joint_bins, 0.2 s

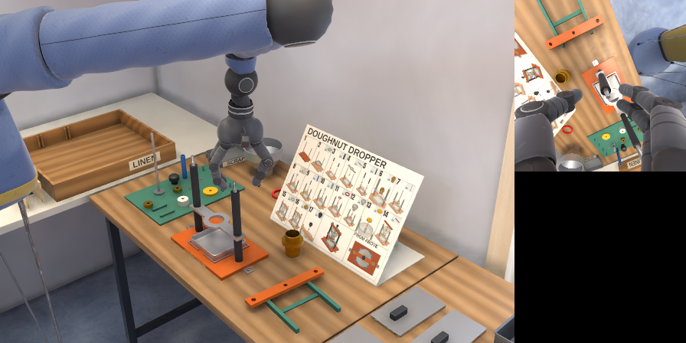R joints 107 51 -123 122 -66 2 14, 612 -291 258, -4 4 -100, -81 58 6, 61, tips 0 -42 176, 15 41 178, -15 41 178. Torso joints 888. Base. Camera -269 -1366 1036, 58 66 -48, 74 -67 -3

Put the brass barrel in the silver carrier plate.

134 130 130 120 123 137 119 103 128 128 128 128 128 128 128 128 128 128 128 128 128
